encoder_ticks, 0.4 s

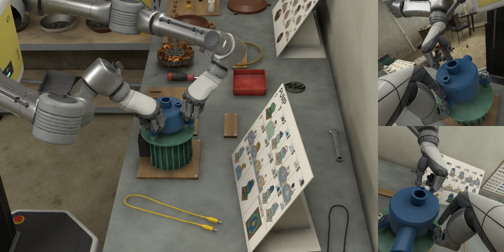R joints 81 57 -98 138 31 -81 132, 558 -112 170, 9 20 -98, 95 -30 3, 9, tips 16 33 134, 17 69 135, 7 47 80, -11 43 71. L joints 86 6 -55 29 109 -101 -81, 667 -50 170, -19 10 -98, 59 81 -3, 10, tips 16 -32 134, 17 -69 136, 7 -47 77, -11 -44 71. Torso joints 724. Base. Camera 798 -1569 1246, -7 80 -59, 100 6 -4
2964,2700,930,3616,2404,1126,3547,9,16,33,134,17,69,135,7,47,80,-11,43,71,3022,2117,1424,2377,3293,894,1131,10,16,-32,134,17,-69,136,7,-47,77,-11,-44,71,724,0,0,2048

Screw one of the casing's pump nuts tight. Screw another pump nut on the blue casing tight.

2965,2701,932,3618,2406,1125,3548,10,16,33,134,17,69,135,7,47,80,-11,43,71,2997,2196,1366,2522,3367,986,1244,10,15,-32,134,17,-69,136,7,-47,79,-11,-44,71,723,0,0,2048
